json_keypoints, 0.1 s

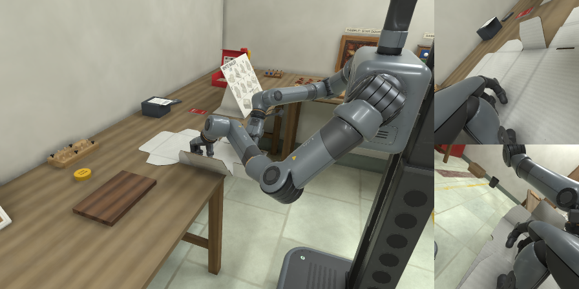R 423 -73 809, 1 13 -99, 1 99 13, 29, tips 17 15 108, 27 78 109, 6 44 75, -13 40 67. L 606 32 782, 0 -1 -100, -88 48 0, 28, tips 18 -16 107, 27 -76 108, 6 -44 75, -13 -40 67. Base. Camera 181 955 1395, 32 -82 -47, -93 -38 2
{"right": {"points": [422.1, -88.6, 927.5, 422.5, -97.0, 805.2, 423.1, -48.0, 811.9], "thumb": [17.4, 14.9, 107.8], "index": [26.8, 77.8, 108.7], "middle": [5.6, 43.9, 74.8], "ring": [-13.1, 40.3, 66.7]}, "left": {"points": [606.5, 32.2, 901.7, 585.4, 43.0, 781.6, 627.1, 20.1, 781.7], "thumb": [17.6, -15.9, 107.5], "index": [26.7, -76.3, 108.3], "middle": [5.6, -43.8, 75.0], "ring": [-13.1, -40.3, 66.7]}, "base": [0.0, 0.0, 0.000]}

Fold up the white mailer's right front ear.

{"right": {"points": [423.1, -87.4, 926.6, 423.2, -95.7, 804.4, 423.9, -46.8, 811.0], "thumb": [17.2, 14.8, 108.1], "index": [26.9, 77.0, 109.4], "middle": [5.6, 43.9, 74.5], "ring": [-13.2, 40.3, 66.4]}, "left": {"points": [602.6, 35.2, 886.6, 579.2, 47.6, 766.7, 624.9, 22.5, 766.5], "thumb": [17.7, -7.9, 105.1], "index": [26.8, -76.5, 108.8], "middle": [5.6, -43.9, 75.3], "ring": [-13.2, -40.3, 66.8]}, "base": [0.0, 0.0, -0.001]}
